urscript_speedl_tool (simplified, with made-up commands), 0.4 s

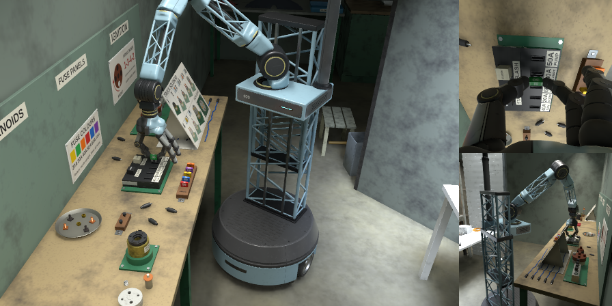R -292 916 1504, 0 100 0, 99 0 -11, 22, tips 0 -23 175, 30 96 176, 0 22 178, -30 95 176. Camera 1003, 1 52 86, 100 -2 0

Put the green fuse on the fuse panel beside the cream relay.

speedl(in_tool([0.005, 0.005, 0.002, 0.00, 0.00, 0.00]), a=5)
rq_move(242)
set_thumb([0.000, 0.000, 0.000])
set_index([0.000, 0.000, 0.000])
set_middle([0.000, 0.000, 0.000])
set_ring([0.000, 0.000, 0.000])
